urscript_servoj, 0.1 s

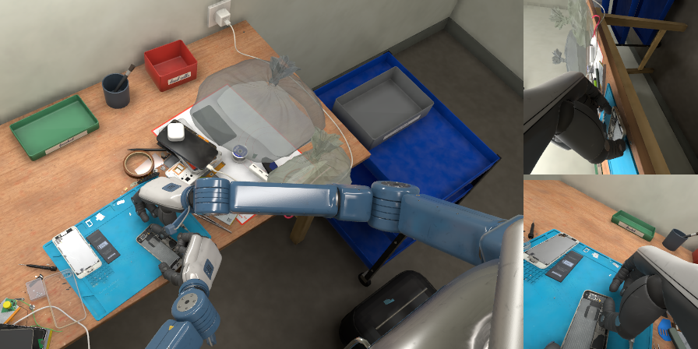R joints 41 13 -62 85 19 -61 58, 752 136 11, -2 26 -96, 99 16 2, 5, tips 25 47 155, 25 87 157, 9 62 104, -14 57 92, -31 57 82. L joints 30 48 -72 118 -7 -42 1, 639 126 19, 73 19 -66, -26 96 -1, 39, tips 19 -24 176, 21 -106 178, 9 -62 94, -14 -59 85, -30 -58 76. Torso joints 418. Camera 178 408 1323, 35 -40 -85, -59 -79 13
servoj([0.7103, 0.2182, -1.0856, 1.4922, 0.3312, -1.0583, 1.0193]) # right
rq_move(245) # right
set_thumb([0.025, 0.047, 0.155]) # right
set_index([0.025, 0.087, 0.157]) # right
set_middle([0.009, 0.062, 0.104]) # right
set_ring([-0.014, 0.057, 0.092]) # right
set_little([-0.031, 0.057, 0.082]) # right
servoj([0.5275, 0.8454, -1.2578, 2.0654, -0.1244, -0.7287, 0.0223]) # left
rq_move(183) # left
set_thumb([0.019, -0.024, 0.176]) # left
set_index([0.021, -0.106, 0.178]) # left
set_middle([0.009, -0.062, 0.094]) # left
set_ring([-0.014, -0.059, 0.085]) # left
set_little([-0.030, -0.058, 0.076]) # left
set_torso([0.418])

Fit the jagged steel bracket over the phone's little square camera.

servoj([0.7475, 0.2386, -1.1153, 1.5282, 0.3496, -1.0626, 0.9347]) # right
rq_move(246) # right
set_thumb([0.024, 0.048, 0.155]) # right
set_index([0.025, 0.085, 0.157]) # right
set_middle([0.008, 0.061, 0.105]) # right
set_ring([-0.015, 0.057, 0.093]) # right
set_little([-0.030, 0.056, 0.083]) # right
servoj([0.5277, 0.8450, -1.2592, 2.0624, -0.1218, -0.7278, 0.0221]) # left
rq_move(211) # left
set_thumb([0.021, -0.030, 0.176]) # left
set_index([0.022, -0.099, 0.177]) # left
set_ring([-0.015, -0.059, 0.084]) # left
